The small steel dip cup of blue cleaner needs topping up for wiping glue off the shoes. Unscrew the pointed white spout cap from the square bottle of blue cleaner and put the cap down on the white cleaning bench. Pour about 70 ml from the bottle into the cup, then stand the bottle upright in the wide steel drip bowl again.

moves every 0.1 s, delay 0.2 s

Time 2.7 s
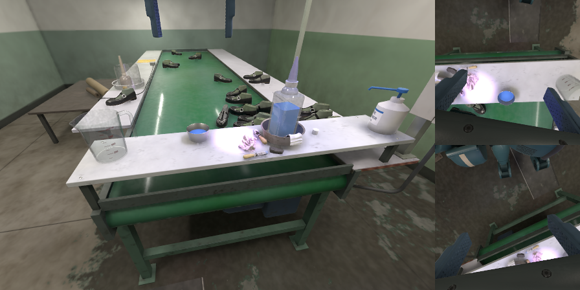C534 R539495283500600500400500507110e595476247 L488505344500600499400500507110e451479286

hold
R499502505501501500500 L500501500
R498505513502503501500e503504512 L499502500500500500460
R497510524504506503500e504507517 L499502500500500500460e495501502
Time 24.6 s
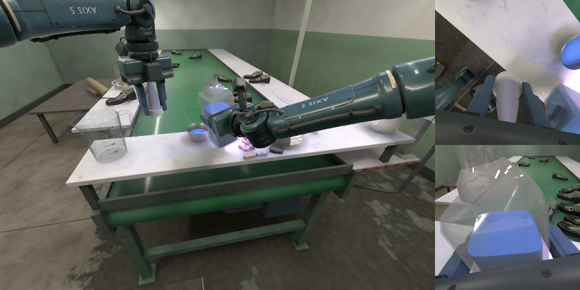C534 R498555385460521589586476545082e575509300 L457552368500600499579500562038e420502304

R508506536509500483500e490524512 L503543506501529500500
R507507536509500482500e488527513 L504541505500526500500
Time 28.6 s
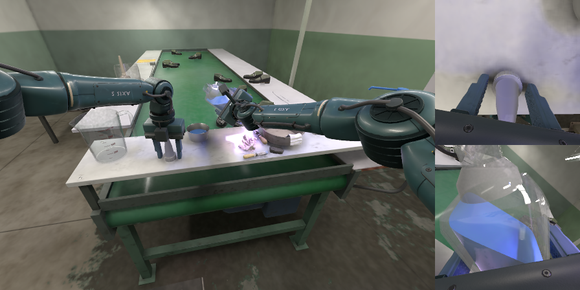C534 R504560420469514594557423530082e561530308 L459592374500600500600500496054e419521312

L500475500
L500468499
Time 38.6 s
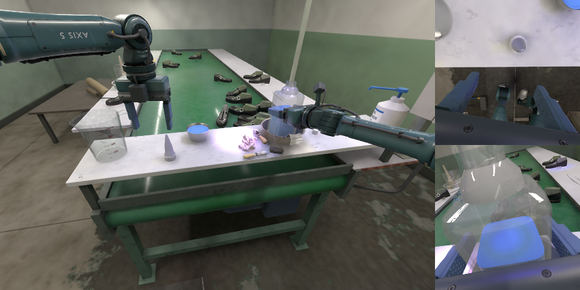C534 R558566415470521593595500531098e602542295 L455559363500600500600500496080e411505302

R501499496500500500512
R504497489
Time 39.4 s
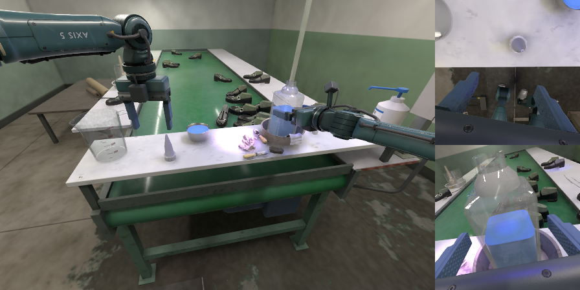C534 R561562404470521593595499531110e612540286 L455559363500600500600500496080e411505302

R503492489
hold
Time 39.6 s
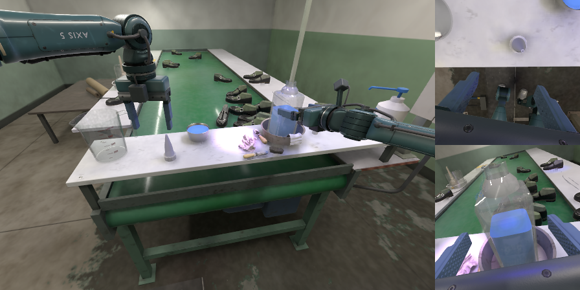C534 R563559398470521593595499531110e616538282 L455559363500600500600500496080e411505302

hold
hold
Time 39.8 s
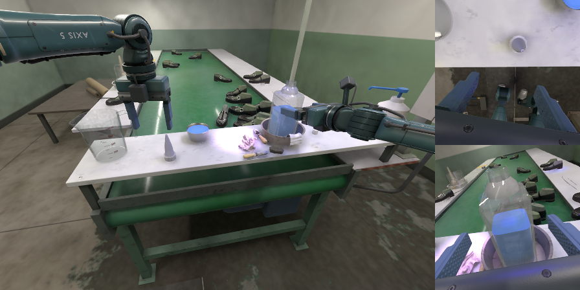C534 R564557395470521593595499531110e618536279 L455559363500600500600500496080e411505302

R500500500
hold
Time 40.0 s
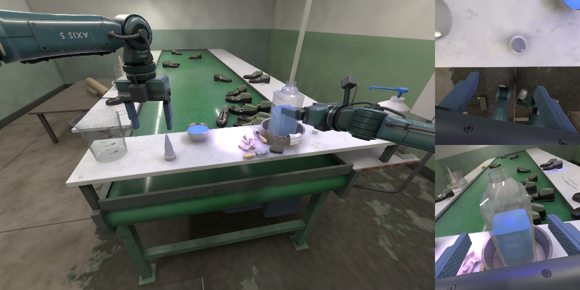C534 R564557395470521593595499531110e618536279 L455559363500600500600500496080e411505302

hold
R501501500
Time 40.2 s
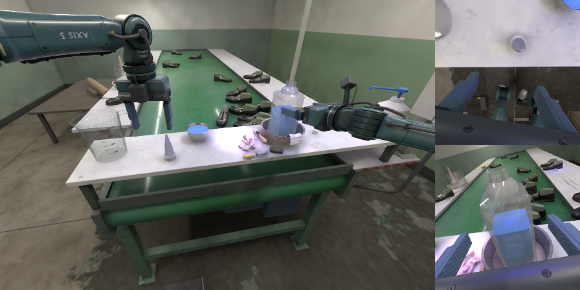C534 R564557395470521593595499531110e618536279 L455559363500600500600500496080e411505302

hold
hold
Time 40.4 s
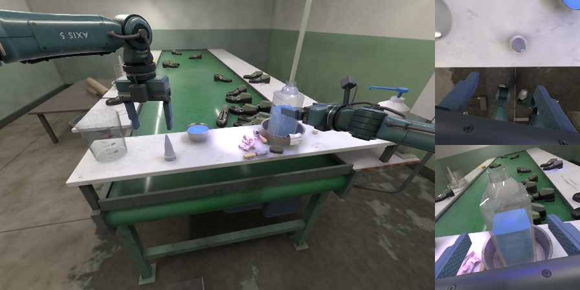C534 R564557395470521593595499531110e618536279 L455559363500600500600500496080e411505302

hold
hold
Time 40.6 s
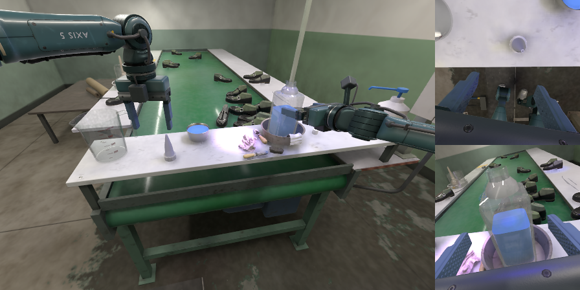C534 R564557395470521593595499531110e618536279 L455559363500600500600500496080e411505302

hold
hold
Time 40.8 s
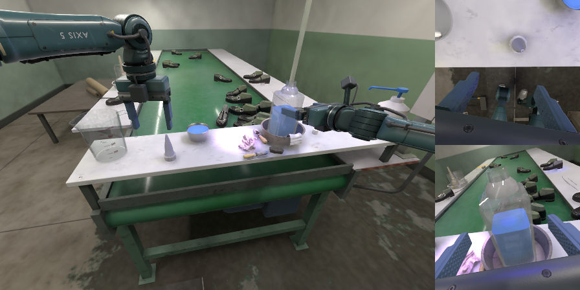C534 R564557395470521593595499531110e618536279 L455559363500600500600500496080e411505302

hold
hold
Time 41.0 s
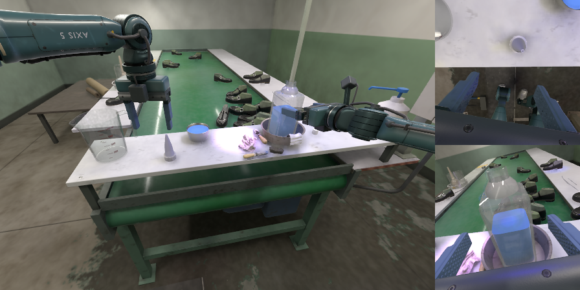C534 R564557395470521593595499531110e618536279 L455559363500600500600500496080e411505302

hold
hold
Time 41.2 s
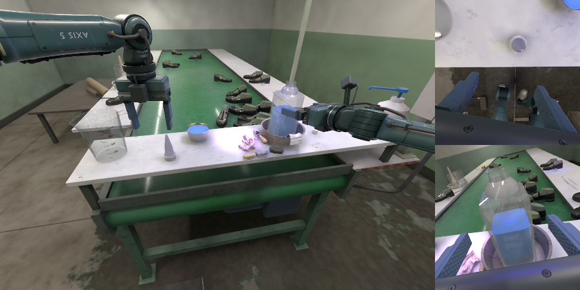C534 R564557395470521593595499531110e618536279 L455559363500600500600500496080e411505302

hold
hold
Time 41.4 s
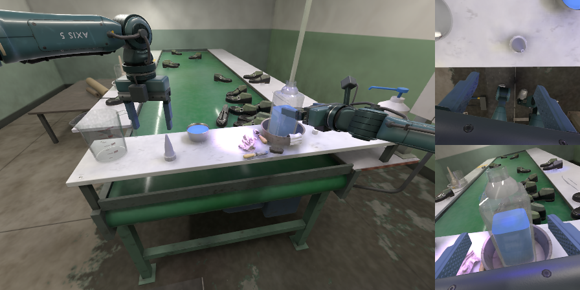C534 R564557395470521593595499531110e618536279 L455559363500600500600500496080e411505302

hold
hold
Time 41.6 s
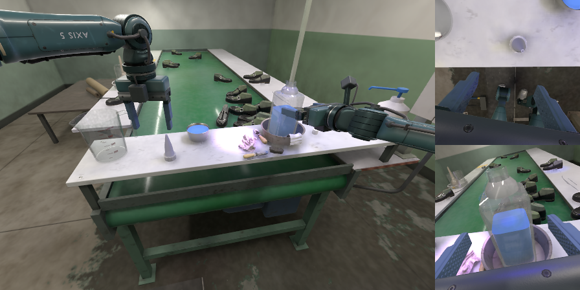C534 R564557395470521593595499531110e618536279 L455559363500600500600500496080e411505302

hold
hold
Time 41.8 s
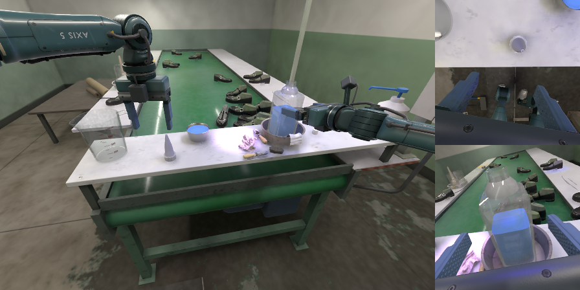C534 R564557395470521593595499531110e618536279 L455559363500600500600500496080e411505302

done
